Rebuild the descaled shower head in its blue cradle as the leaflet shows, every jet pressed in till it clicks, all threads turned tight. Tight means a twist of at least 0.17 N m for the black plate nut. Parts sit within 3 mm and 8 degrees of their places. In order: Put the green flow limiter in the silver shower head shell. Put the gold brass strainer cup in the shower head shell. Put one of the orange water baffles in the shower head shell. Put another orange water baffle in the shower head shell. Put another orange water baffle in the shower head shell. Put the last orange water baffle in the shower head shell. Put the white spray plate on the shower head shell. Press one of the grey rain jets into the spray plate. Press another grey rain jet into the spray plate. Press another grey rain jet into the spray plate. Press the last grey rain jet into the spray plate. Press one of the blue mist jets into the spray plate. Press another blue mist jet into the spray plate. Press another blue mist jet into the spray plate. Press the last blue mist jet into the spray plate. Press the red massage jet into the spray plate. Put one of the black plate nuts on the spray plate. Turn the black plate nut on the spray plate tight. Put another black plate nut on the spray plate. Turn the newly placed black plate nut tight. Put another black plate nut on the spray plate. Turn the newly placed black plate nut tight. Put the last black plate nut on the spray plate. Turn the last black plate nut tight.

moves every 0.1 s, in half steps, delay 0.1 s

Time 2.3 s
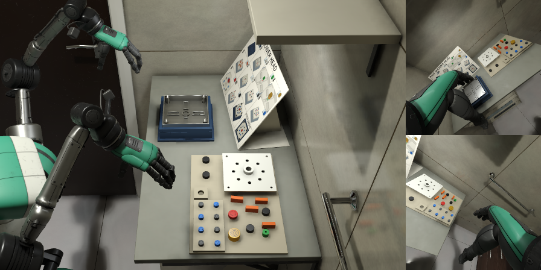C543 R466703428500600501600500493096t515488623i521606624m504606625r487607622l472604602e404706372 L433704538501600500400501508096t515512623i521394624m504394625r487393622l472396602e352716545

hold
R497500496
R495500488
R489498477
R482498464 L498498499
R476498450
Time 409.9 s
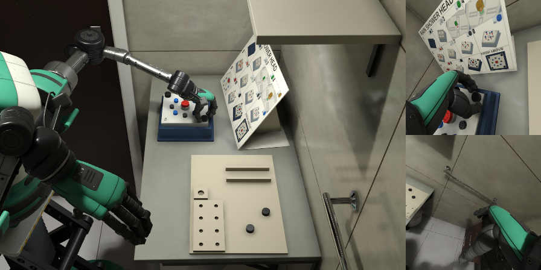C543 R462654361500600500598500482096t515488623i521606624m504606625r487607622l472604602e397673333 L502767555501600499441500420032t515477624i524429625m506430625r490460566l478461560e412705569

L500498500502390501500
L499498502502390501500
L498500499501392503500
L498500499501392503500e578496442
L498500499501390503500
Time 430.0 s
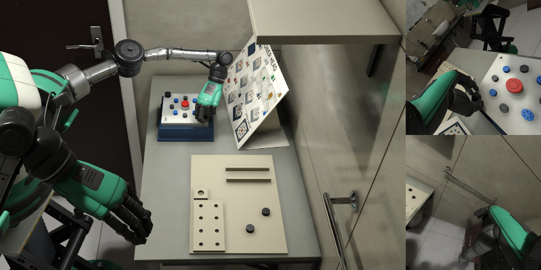C543 R462654361500600501598500482096t515488623i521606624m504606625r487607622l472604602e397673333 L501767555500600501530499595030t520477624i524431626m505432625r490458558l478460553e432703558

L502496497497436498500i500499500m501498500r500500504l501500503
L500498496497474498500m500501500r500500504l500500503
Ll500500502
Lt499500500
Lt499497500i500503500m500502501r500501502l501501502
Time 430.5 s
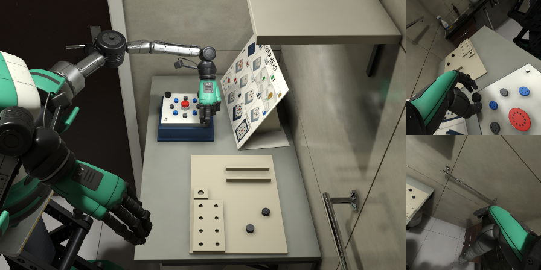C543 R462655361500600501598500482096t515488623i521606624m504606625r487607622l472604602e397673333 L501767554500600500492500600033t516477624i524429625m506429625r490459564l478460558e424703564

L500500500t499495500i500505500m500504501
L501504498500502500500t500495500i500505500m500504500
Lt500495500i500505500m500506500
L499502497500502500500t500501500i500505500m500506500
L499500497500502500500t500500499i500505500m500505500
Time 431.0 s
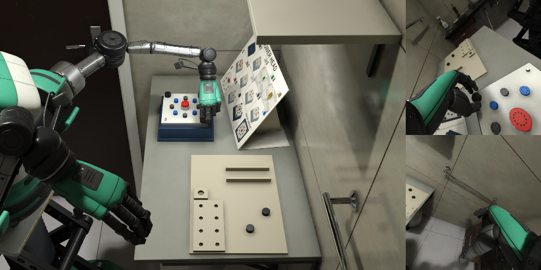C543 R462654361500600500598500482096t515488623i521606624m504606625r487607622l472604602e397673333 L502767554500600500493500600023t515473625i524435625m506435626r490460566l479461560e424703563

L501500498500504500500i500505500m500506500
L500500500t500499500i500505500m500506500
L500500500500508500500t500499500i500506500m500501500
L499500502500532500500t500498500i499501500m500502499
L499500502500558500500t501489498i499504498m500506497r500500499l500500499e560494458
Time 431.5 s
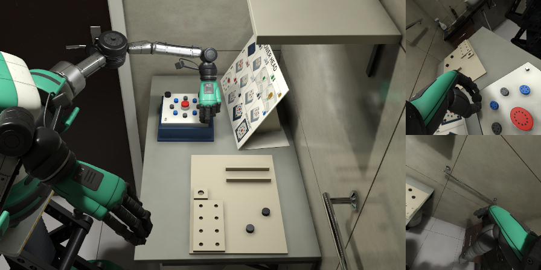C543 R462654361500600501598500482096t515488623i521606624m504606625r487607622l472604602e397673333 L502767554500600500500500600020t515475625i525442626m506440626r490460566l479461560e428703561

L500500500500572500500t502482495i498508496m500510495r500500497l500500497
L502496501500576500500m500509496l501500497
L500498500499576502500t498482495i498511496m500509496r500500497
L498498499501576503500t496481494i497513495m499510495r500500497l501499497
L497498501502576501500t495478492i497515494
